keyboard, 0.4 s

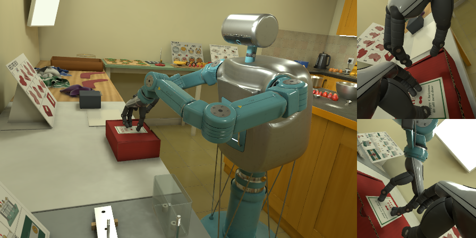R -127 328 1063, -49 80 -33, -50 -58 -65, 40, tips 15 19 124, 21 75 126, 4 74 125. L -139 373 991, -5 100 -3, 79 2 -61, 32, tips 15 -22 124, 21 -70 126, 4 -70 125. Base. Camera 458, 3 31 95, 100 -10 0

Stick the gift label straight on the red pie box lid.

R> a24 r11 w29 i3 q13 l6 z8 thumb 0 -5 0 index 0 5 1 middle 0 5 0 L> d23 f4 w10 thumb -1 1 0 index 1 -2 0 middle 0 -3 0
